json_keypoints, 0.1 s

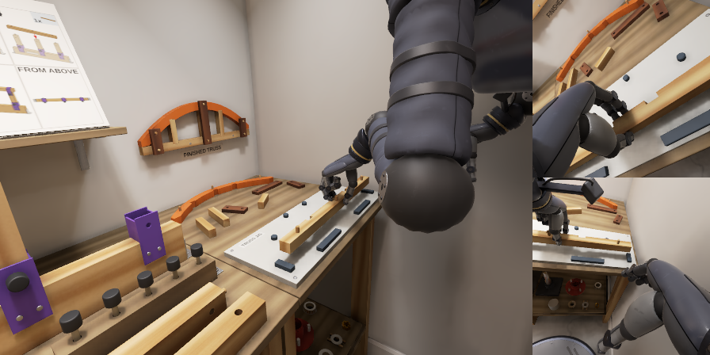R 267 36 130, -16 34 -93, 86 51 4, 96, tips 15 -12 123, 21 106 124, 4 106 125, -13 107 122, -28 104 102. L 286 300 64, -1 1 -100, -60 -80 0, 20, tips 16 -29 124, 25 -64 125, 5 -64 125, -10 -42 56, -22 -42 51. Camera -375 466 327, 96 4 -28, 2 -100 -7
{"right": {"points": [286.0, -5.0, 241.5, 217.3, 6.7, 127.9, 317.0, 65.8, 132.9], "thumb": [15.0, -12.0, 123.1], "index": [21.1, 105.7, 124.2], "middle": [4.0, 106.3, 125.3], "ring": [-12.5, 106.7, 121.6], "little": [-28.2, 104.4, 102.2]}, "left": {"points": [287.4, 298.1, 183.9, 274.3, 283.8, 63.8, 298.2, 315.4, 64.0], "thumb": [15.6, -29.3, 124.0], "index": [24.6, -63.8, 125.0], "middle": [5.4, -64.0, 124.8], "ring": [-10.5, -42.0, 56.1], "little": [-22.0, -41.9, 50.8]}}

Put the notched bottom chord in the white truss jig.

{"right": {"points": [286.3, -4.6, 241.6, 217.6, 7.2, 128.0, 317.5, 66.0, 133.0]}, "left": {"points": [284.2, 291.3, 178.1, 275.0, 282.5, 58.1, 290.0, 302.1, 58.1], "thumb": [20.2, -66.8, 105.2], "index": [21.0, -43.4, 117.1], "middle": [5.1, -44.5, 115.7], "ring": [-10.2, -41.9, 56.3], "little": [-21.6, -41.9, 50.7]}}
